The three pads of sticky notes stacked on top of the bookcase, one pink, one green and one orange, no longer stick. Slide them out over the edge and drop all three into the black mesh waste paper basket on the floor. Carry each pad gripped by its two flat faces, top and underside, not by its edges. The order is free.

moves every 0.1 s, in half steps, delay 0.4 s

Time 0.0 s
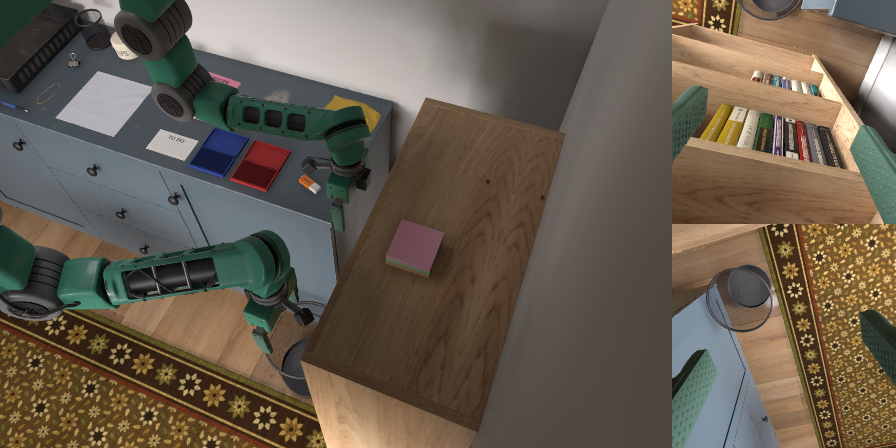C558 R462765358500600500461500408104e368710354 L497765426500600500539500592104e412713467

hold
B498504497
B492513489
B484525479
B477536470
B473545463
B470551459
B470552458
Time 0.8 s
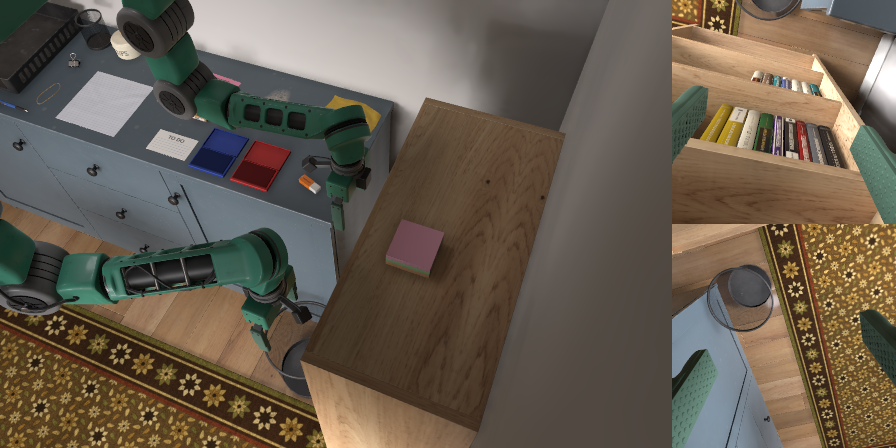C558 R461764361500600500459500409104e367710357 L496765427500600500541500591104e413713469

B471550459
B474544464
B479535471
B486523481
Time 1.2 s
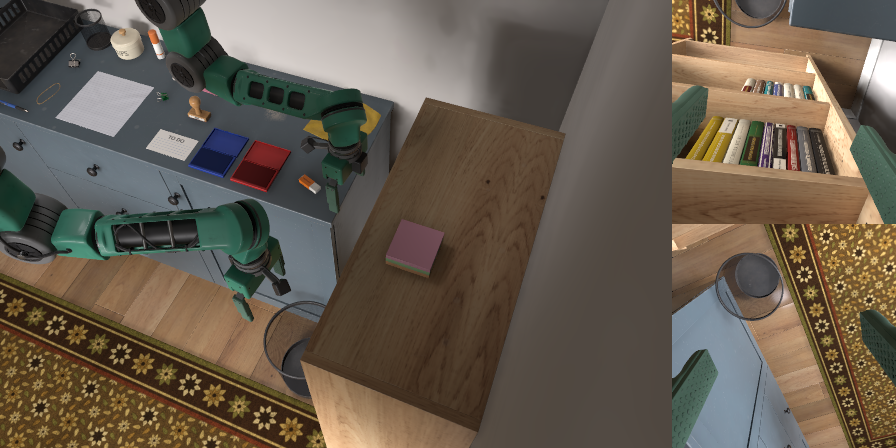C558 R452765377500600500449500414104e359710382 L495765439500600500551500586104e416713488

B493511491
hold
hold
hold
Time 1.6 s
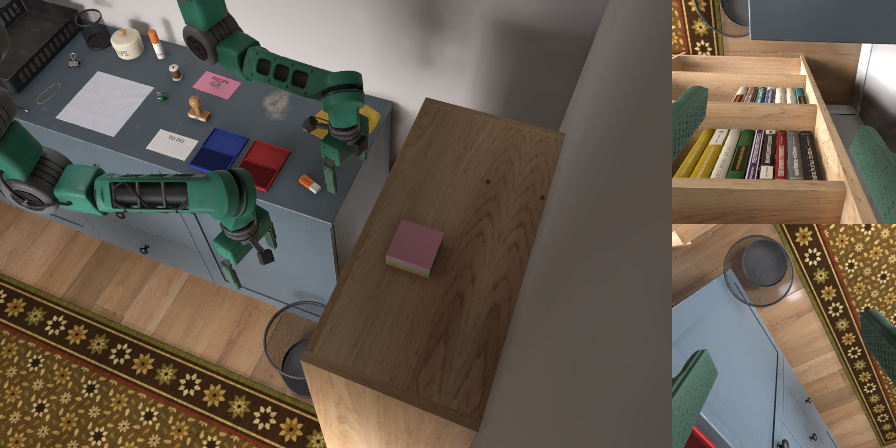C558 R446765392500600500441500419104e354710408 L495765450500600500559500581104e422713508

hold
hold
R501498498498498499500 L493494499498504499500
R505494497498494496500 L488486498498508496500
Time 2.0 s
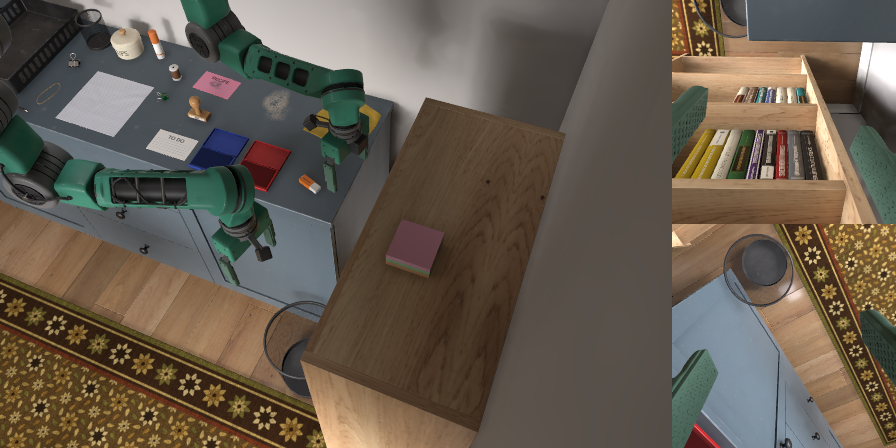C558 R446765393500600500440500420104e354710412 L495765451500600500560500580104e423713511

R509488495497488495500 L488472496498516493500
R515480491495482491500 L491460493496522489500
R520472491492478488500 L496446486493528487500
R522468489490478487500 L494440485494532485500
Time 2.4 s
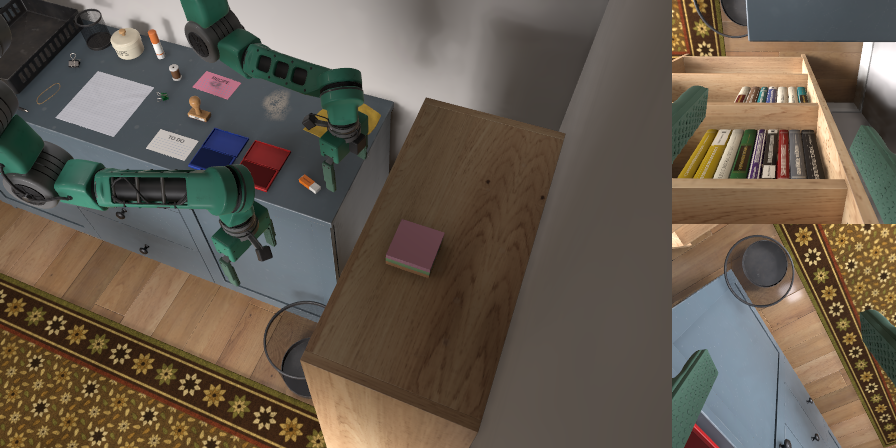C558 R446764393501600499441500419104e353710412 L494764451501600499561500579104e423713511

R524464489490476487500 L498432480495534483500
R524464489490476487500 L499430479497534482500
R523464490488476486500 L500430477497534482500
R525462492488476486500 L503430474497534482500
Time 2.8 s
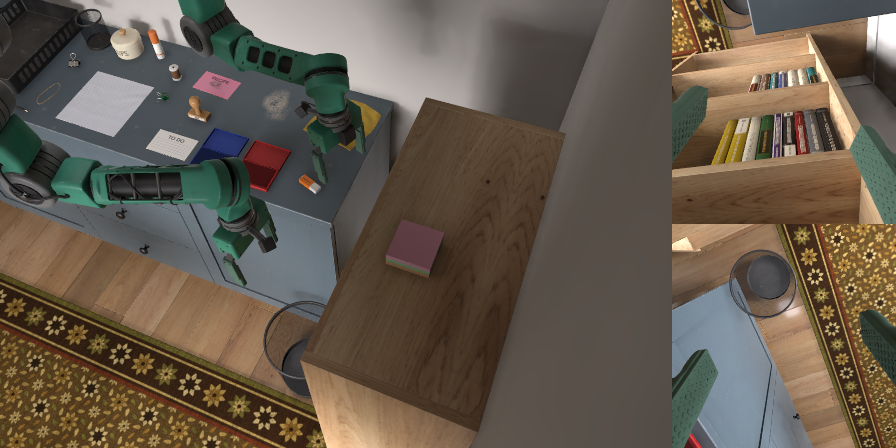C558 R449760391508600495452500412104e353710412 L493754449509599495574497567104e420712515

R525460492488476486500 L508428471497534482500
R526458490487476487500 L513426467498532480500
R525458492487476487500 L519424464498532480500
R525458492487478487500 L523424462501532480500
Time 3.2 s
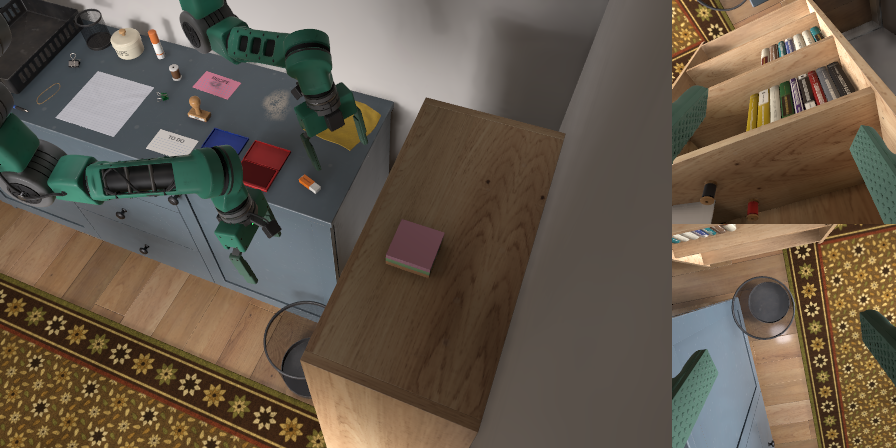C558 R455752389519598490469497405104e352709412 L493739444520597488588487547104e419711516

R523456493484478488500 L530422460501532480500
R526454493484478488500 L535420453502534478500
R525452494484478488500 L536420452502532478500
R525450492483478486500 L538416449502532478500
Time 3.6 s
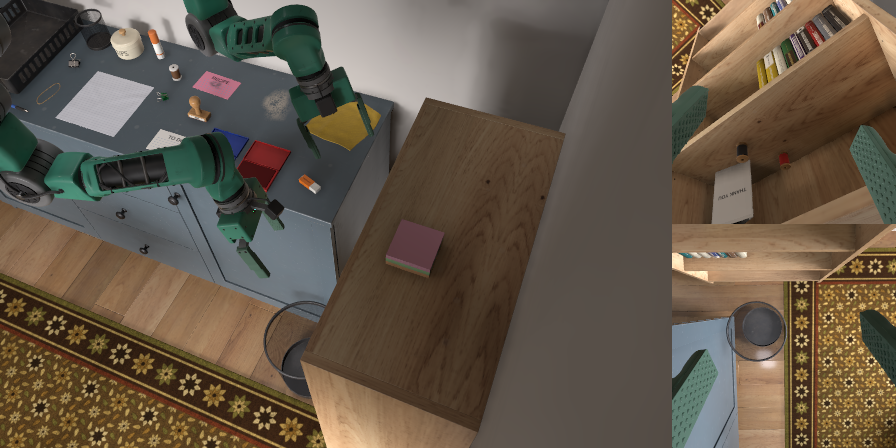C558 R460743387531594486485490402104e351709412 L496724437530593481594475525104e423710513

R523450493483478486500 L541416448503532477500
R525450494484478488500 L542416447505532478500
R524446496483480486500 L544414445506530477500
R524444496482480488500 L545412444506530477500
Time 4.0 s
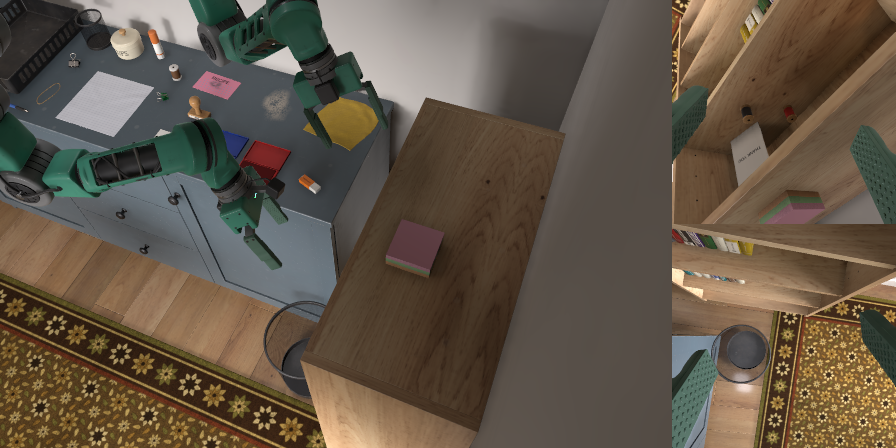C558 R465733386542589481500479402104e351709412 L503707427539588474592460502104e431710504

R521444496482480488500 L543414442507532478500
R524444496480480487500 L546414442510532477500
R522442497480482487500 L545414441510530477500
R521442499480482487500 L542414441510530477500
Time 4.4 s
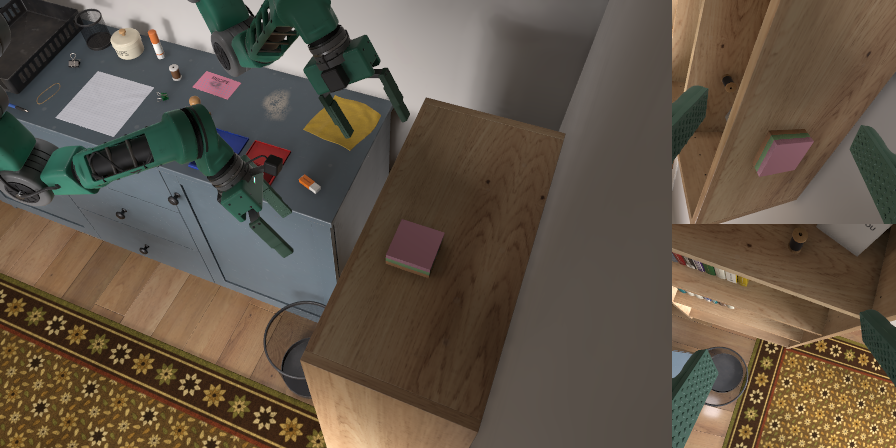C558 R470722385553582477512466407104e351708412 L512689416546583468582446479104e441705490

R520440498480482487500 L539416444512530479500
R520438498479482488500 L539418444513530480500
R520436498477484487500 L536420445515528481500
R518434499477486487500 L534422445516528480500
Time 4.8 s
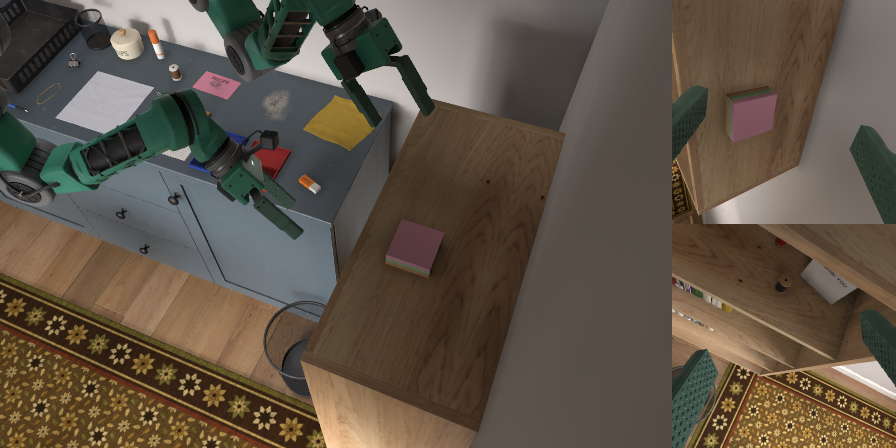C558 R475710384564573474521452415104e352708412 L521671403551578463565437458104e452696476

R516434502477486487500 L527424447518530481500
R516434502477486487500 L524426450519530482500
R514432501477486487500 L520426452521528483500
R514430501477486487500 L516432454520528485500
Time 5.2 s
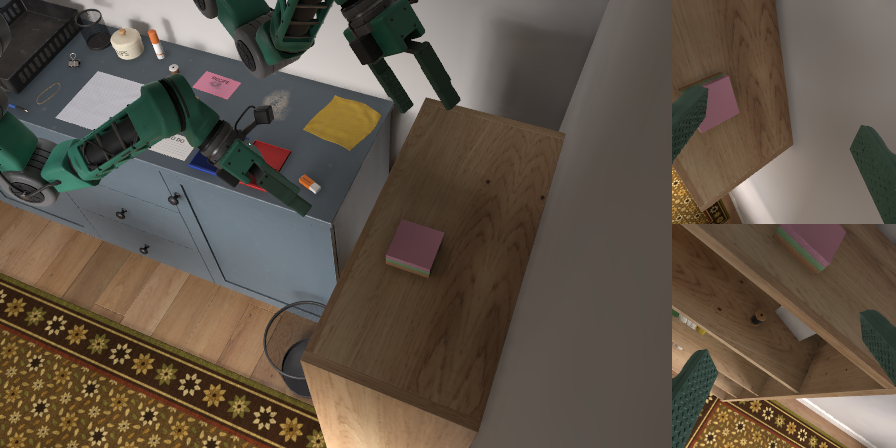C558 R479697384573562472526436427104e353708412 L529653392553575460545435438104e461683464

R513430503477488487500 L511438458521528486500
R512428504476488486500 L507440462523528487500
R509428505476488486500 L502442466524528489500
R509426505476490486500 L499444469523528490500
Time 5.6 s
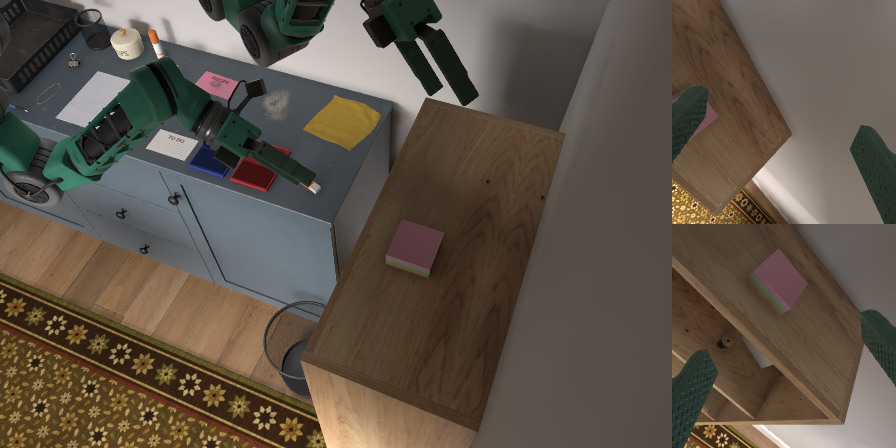C558 R482682384582550470526423442104e355708411 L534637381553574460522442422104e467668454

R508426503477492484500 L497450472525526492500
R506424505477492484500 L494452475526526493500
R502422507474492484500 L492456478527526496500
R502422507474494484500 L491458483527526498500
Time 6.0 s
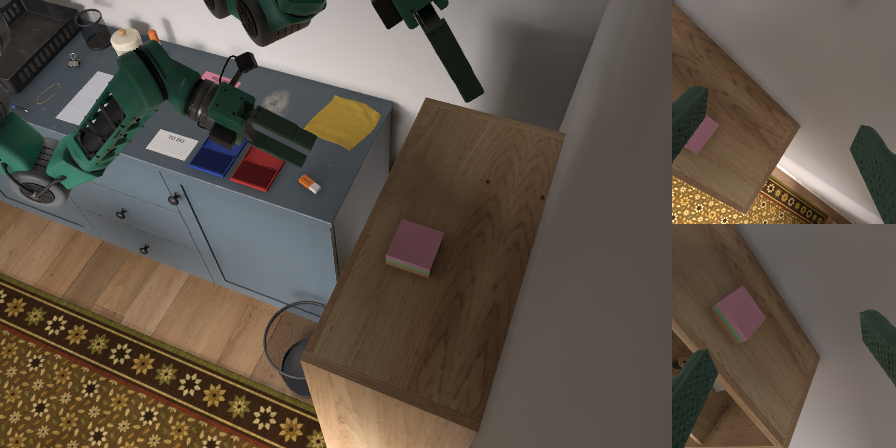C558 R485667385588536470522411459104e358707411 L535624373551577462500456410104e469651448

R499424507476494486500 L490464487528524500500
R499422507476494486500 L488468493527522501500
R497428508477496487500 L486476502526520503500
R497442508480498487500 L487482507522516505500
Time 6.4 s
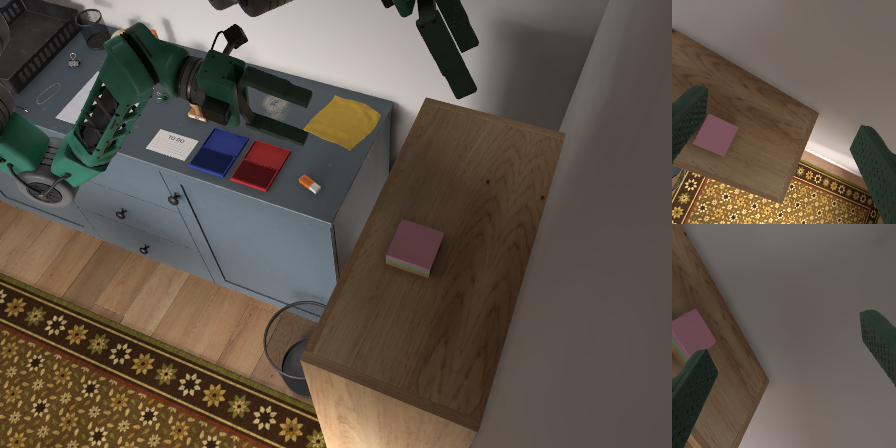C558 R486651386593520470513404477104e361707410 L534615368548582468480475405104e469634444

R496456505486498489500 L488490508519512505500
R498472503492500494500 L489492507513508503500
R499486502497500498500 L495496503506504502500
L499500502502500501500
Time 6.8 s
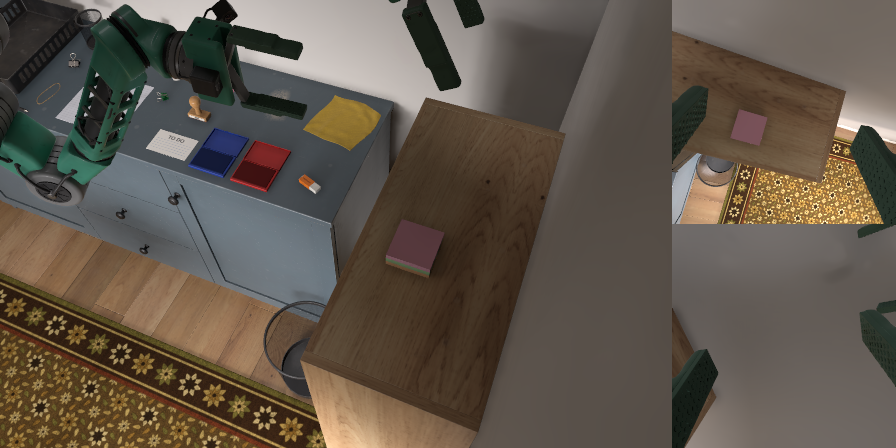C558 R485635388596506471504400494104e366706410 L532609367542588478465493406104e468615443

hold
hold
hold
R500504500 L500504500
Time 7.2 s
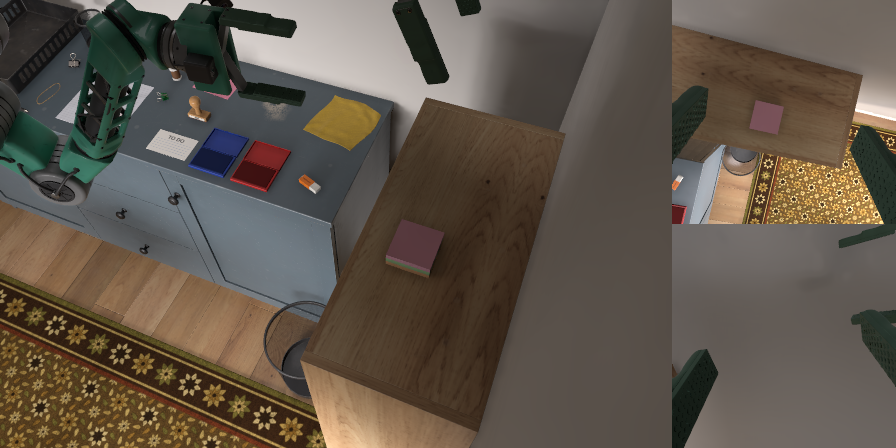C558 R485630388596500471500400500104e368706410 L530607369539591483461500408104e466607444

R500510500e494508501 L500510500e500510500
R500520500e497518500 L500520500e500518500
R500528500e500528500 L500528500e500526500
R500534500e497534500 L500534500e500534500
R500540500e493536499 L500540500e500540500
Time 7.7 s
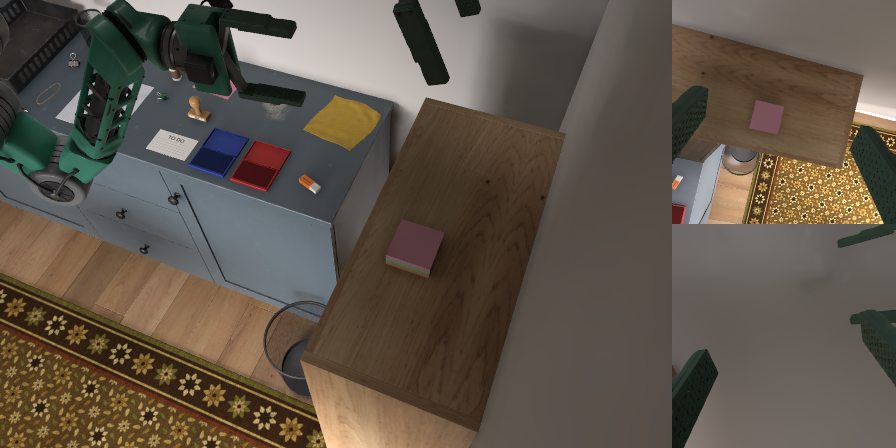C558 R485630388596500471500400500104e367706410 L530608369539591483461500408104e467607444

R500546500e490538500 L500544500e500546500
R500544500e494540501 L500544500e500544500
R500538500e500540500 L500538500e500538500
R500538500e503540500 L500538500e500538500
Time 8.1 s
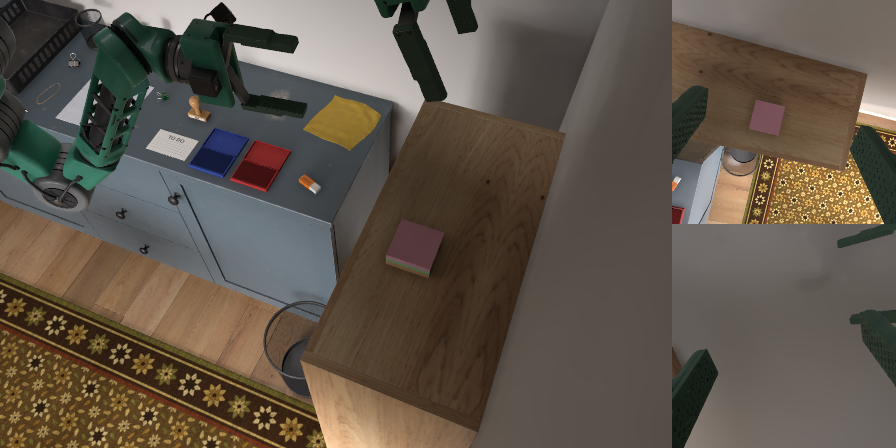C558 R485637388596500471500400500104e367711410 L530614369539591484461500408104e467613444

R500538500e503540500 L500540500e500538500
R500538500e500540500 L500540500e500540500
R500538500e500538500 L500538500e500538500
R500540500e497540500 L500540500e500540500
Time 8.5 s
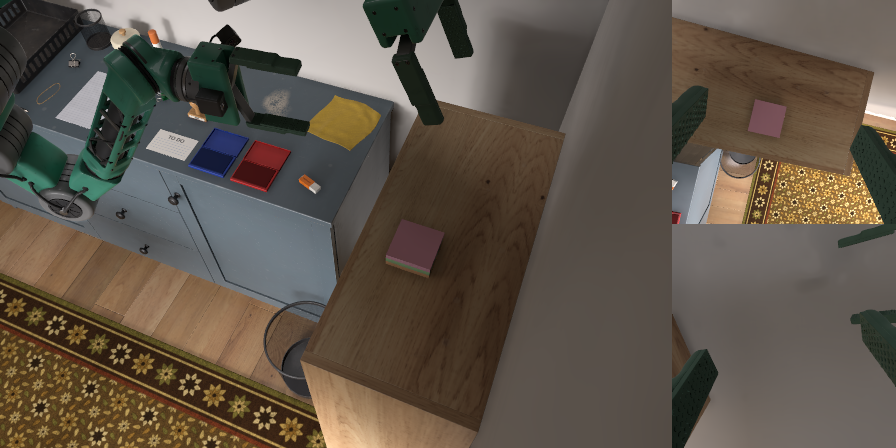C558 R485646388596500471500400500104e365719410 L530623369539591483461500408104e467622444

R500540500e500540500 L500540500e500540500
R500538500e500540500 L500538500e500538500
R500538500e500538500 L500538500e500538500
R500540500e500540500 L500540500e500540500
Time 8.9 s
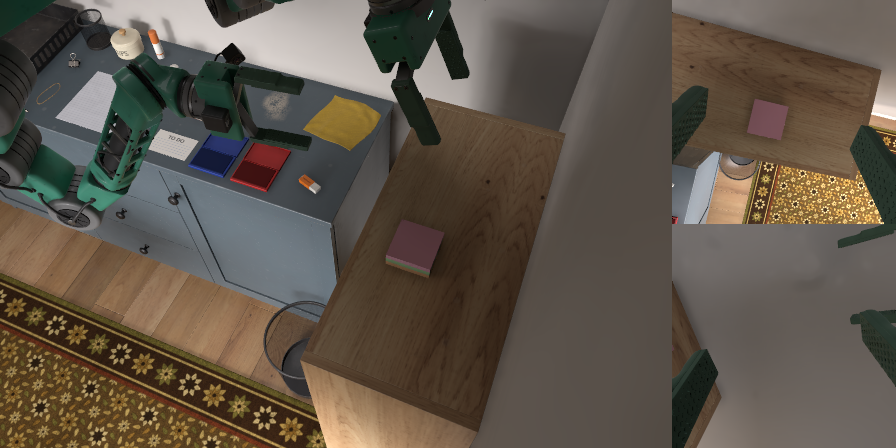C558 R485654388596500471500400500104e366728410 L530632369539591484461500408104e467630444

R500540500e500540500 L500540500e500538500
R500538500e500540500 L500538500e500538500
R500538500e500540500 L500538500e500540500
R500540500e500540500 L500540500e500540500
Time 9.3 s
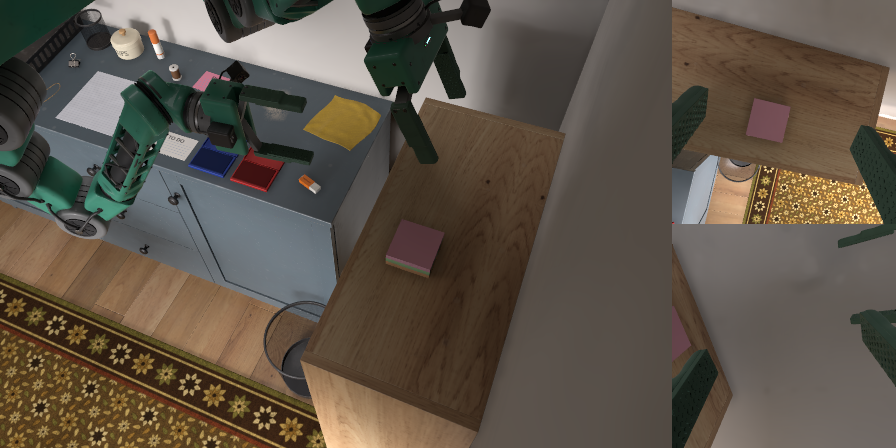C558 R485663388596500471500400500104e365736410 L530640369539591484461500408104e467638444

R500540500e500540500 L500540500e500540500
R500540500e500540500 L500540500e500540500
R500538500e500540500 L500540500e500538500
R500538500e500540500 L500540500e500538500
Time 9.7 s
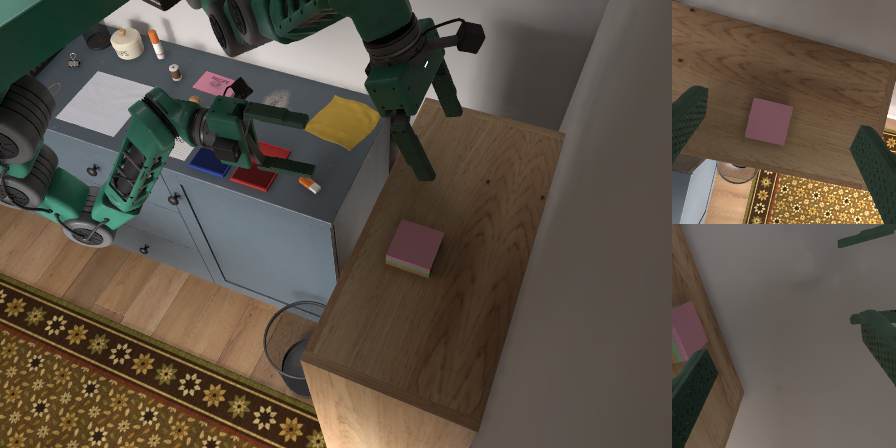C558 R485671388596500471500400500104e365744410 L530648369539591484461500408104e467647444

R500538500e500538500 L500538500e500538500
R500538500e500538500 L500536500e500538500
R500538500e500538500 L500536500e500538500
R500536500e500538500 L500536500e500536500
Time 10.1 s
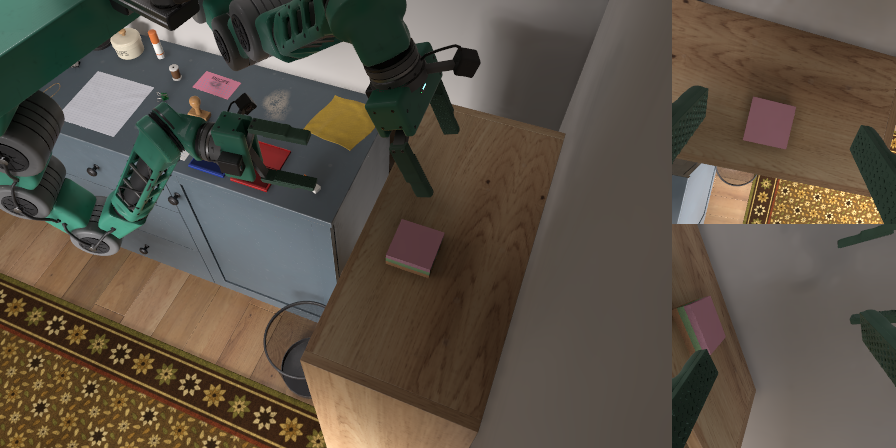C558 R485680388596500471500400500104e365753410 L530657369539591484461500408104e467655444

R500536500e500536500 L500536500e500536500
R500534500e500536500 L500534500e500534500
R500538500e500536500 L500538500e500538500
R500538500e500538500 L500538500e500538500
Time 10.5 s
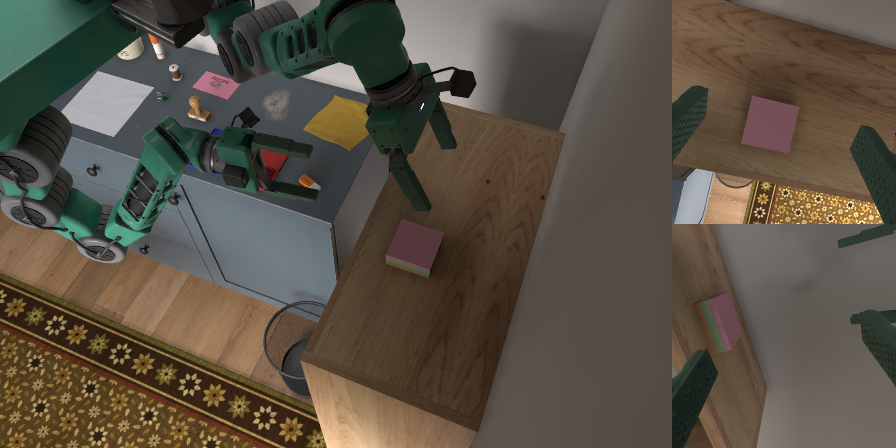C558 R485688388596500471500400500104e365761410 L530665369539591483461500408104e467663444

R500536500e500538500 L500536500e500536500
R501536498e500538500 L500536500e500536500
R500536500e500536500 L500538500e500536500
R500536500e500536500 L500536500e500536500
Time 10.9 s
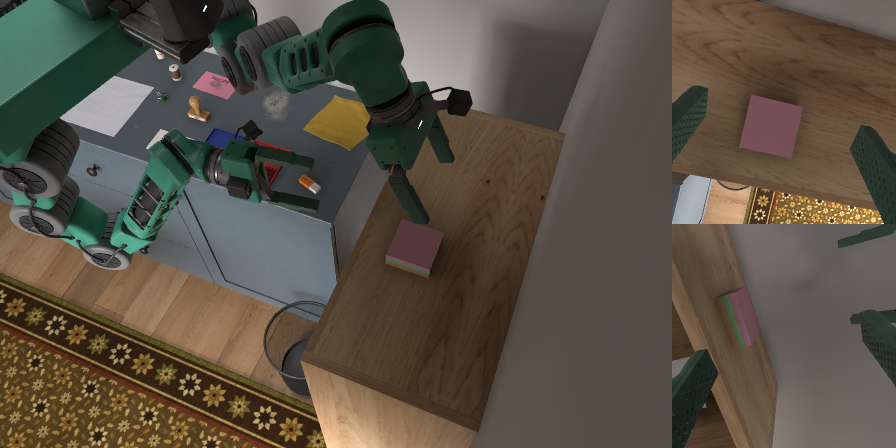C558 R485695388596500471500400500104e365769410 L530673369539591484461500408104e467671444

R500534500e500536500 L500534500e500534500
R500534500e500536500 L500534500e500534500
R500532500e504536501 L500532500e500532500
R500524500e511534499 L500524500e500524503
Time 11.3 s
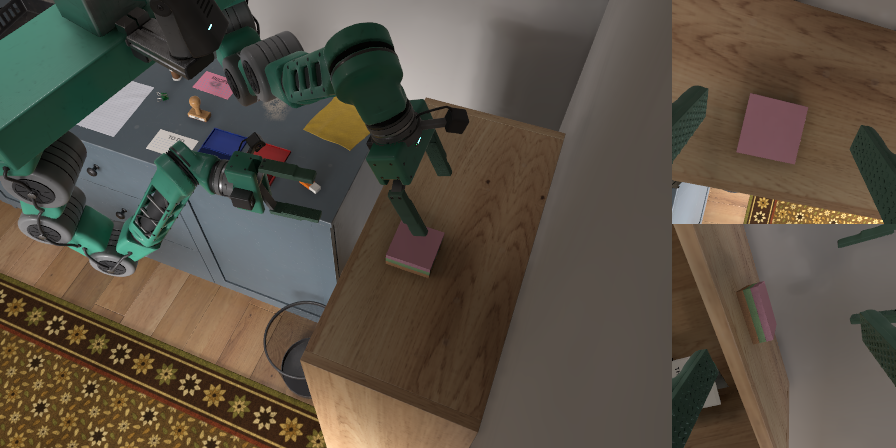C558 R485703388596500471500400500104e366776410 L530680369539591484461500408104e467679444

R500514500e510522500 L500514500e499514502
Re504510501 Le500508503
R500504500
L500502500
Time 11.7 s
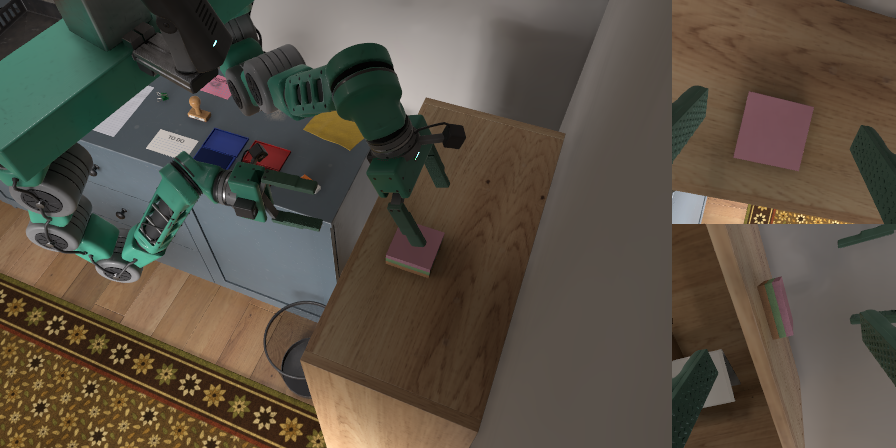C558 R485710388596500471500400500104e366784410 L530687369539591484461500408104e467686444

hold
hold
L505510497500500500460
L512520494500500500460
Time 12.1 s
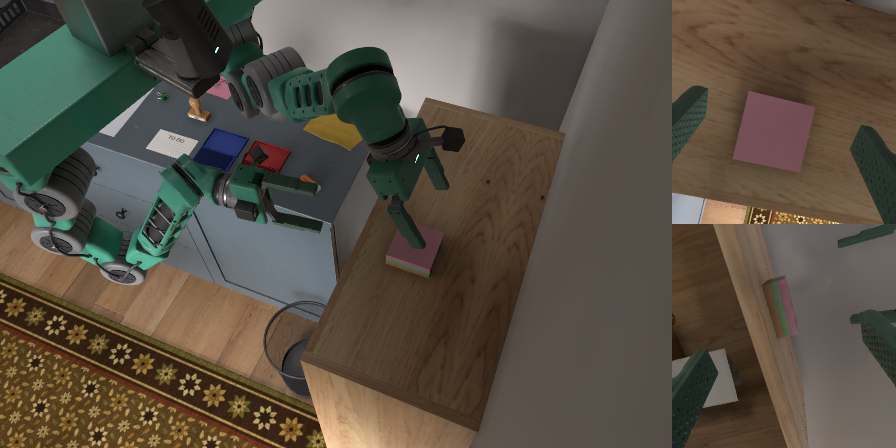C558 R485711388596500471500400500104e367787410 L530688369539591483461500408104e466688444

L520536491500500500460
L526542487
L530550485
L531548484500500500460
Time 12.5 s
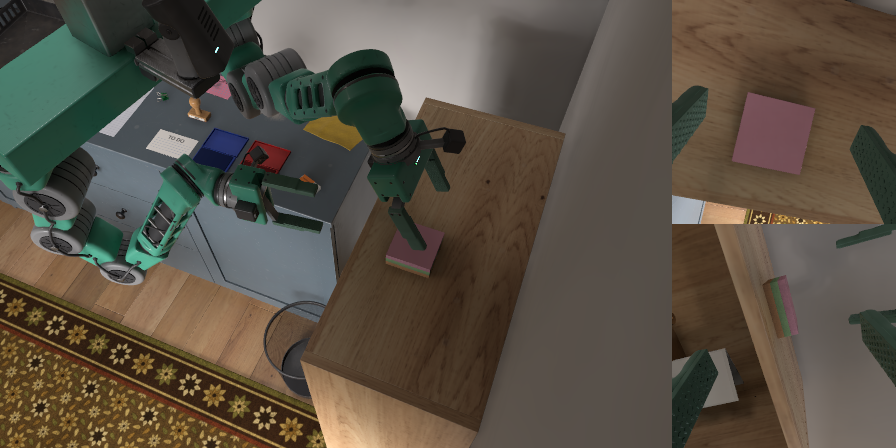C558 R485711388596500471500400500104e367787410 L531690368539591484461500408104e467688444

L530550485500500500460
L527548486500500500460
L522546489500500500467
L513538493
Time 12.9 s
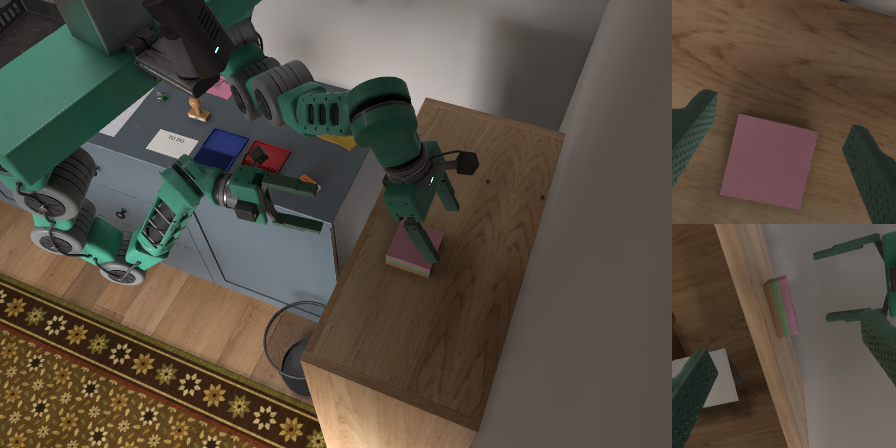C558 R485711388596500471500400500104e367787410 L536699366539591484461500408086e469694442

L508532496
L504528498
L501530498
L500530500
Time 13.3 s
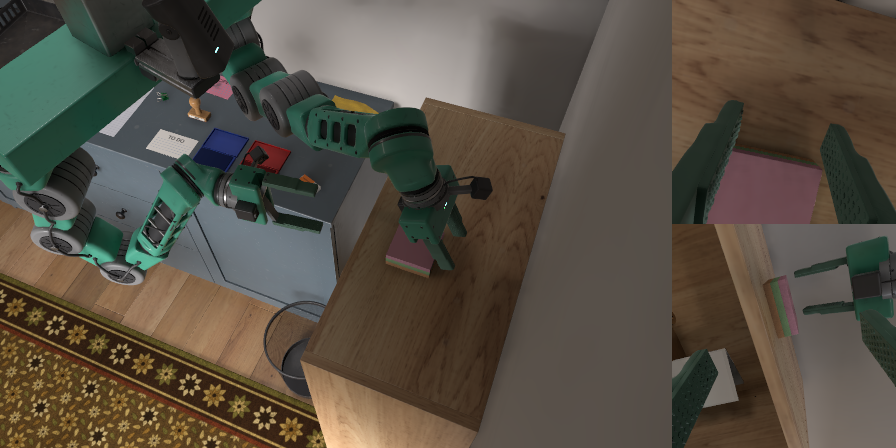C558 R485711388596500471500400500104e367787410 L541709363539591484461500408050e472699441

L496524502
L492516504
L478510508
L467504512
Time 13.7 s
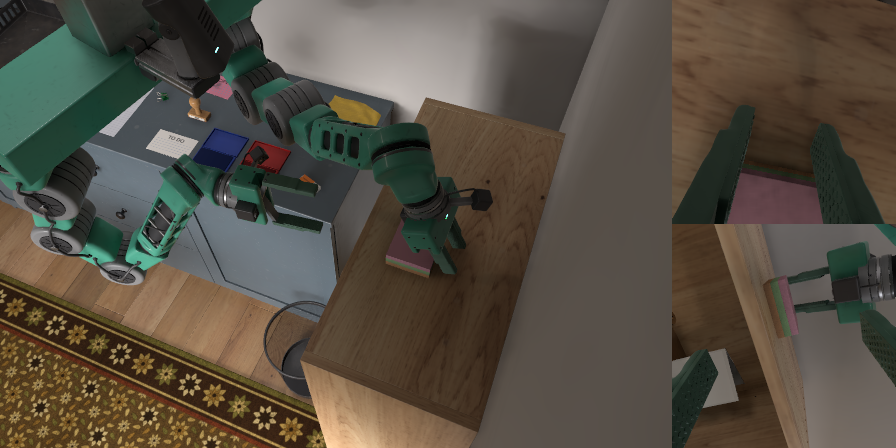C558 R485711388596500471500400500104e367787410 L542715362539591484461500408040e473705441

R500500500 L462500516
R500500500500500500460 L462500516
R500500500500500500460 L462500516
R500500500500500500460 L462500516
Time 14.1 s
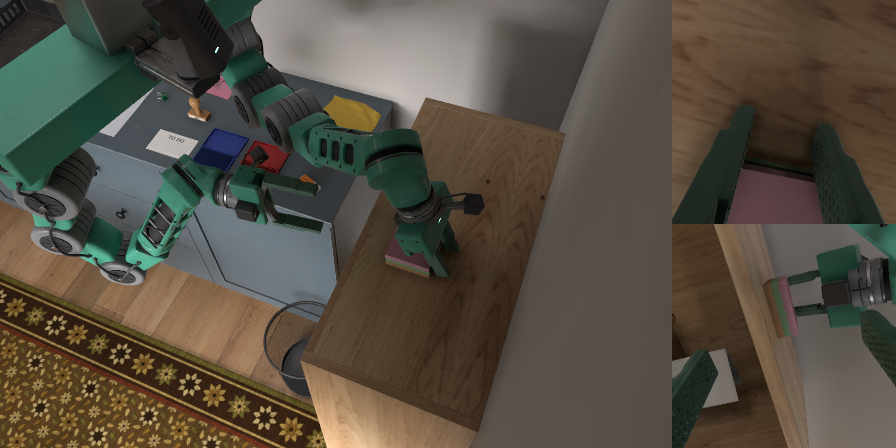C558 R485711388596500471500400500104e367787410 L539718364539591484461500408040e472711441

L462502516
L462502516
R500500500500500500460 L466502514
R500500500500500500460 L476500511
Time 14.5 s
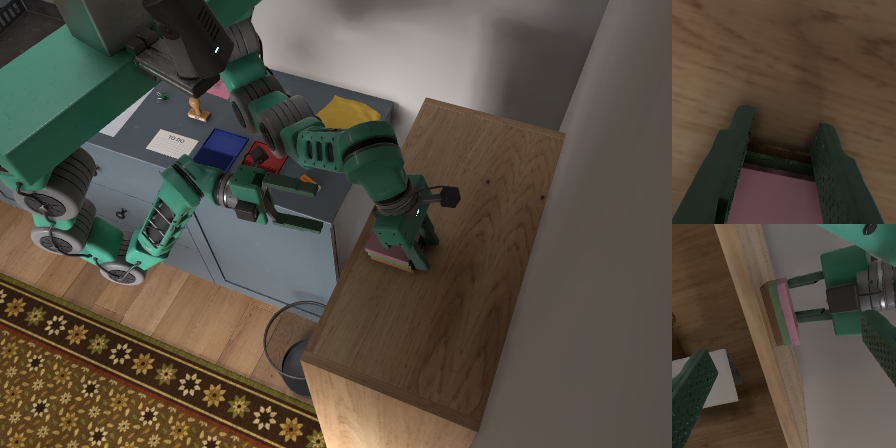C558 R485711388596500472500400500104e367787410 L531718367539591483461500408040e468716443

R500500500500500500460 L485492506
R500500500500500500460 L492484504
R500500500500500500465 L496478502
L495478503
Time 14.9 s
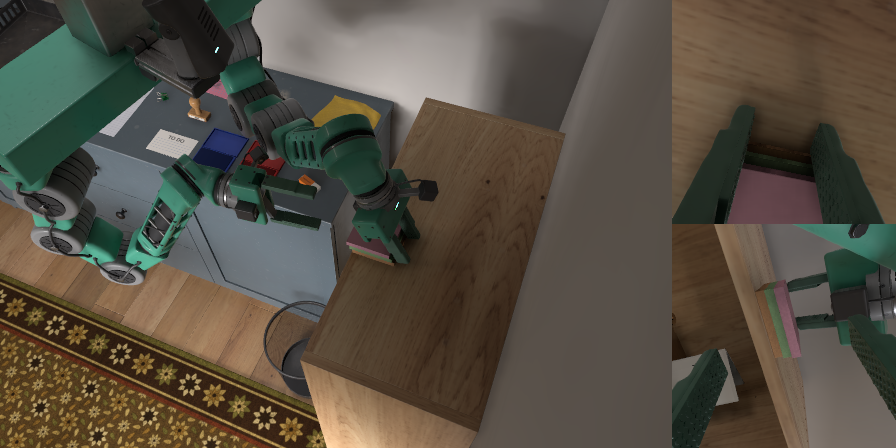C558 R485711388596500472500400500083e367787410 L524718370539591483461500408040e464720445

R507500495 L489484504
R516502490 L482492506
R522502485 L477498510
R525500484498500499500 L476500511
